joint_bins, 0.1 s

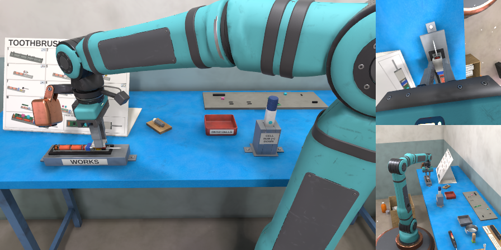R joints -59 -11 115 0 76 -32, 310 408 66, 0 0 -100, -100 -2 0, 21. Camera -250 168 460, 85 1 -53, 1 -100 0

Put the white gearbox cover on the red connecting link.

128 128 129 128 127 128 0
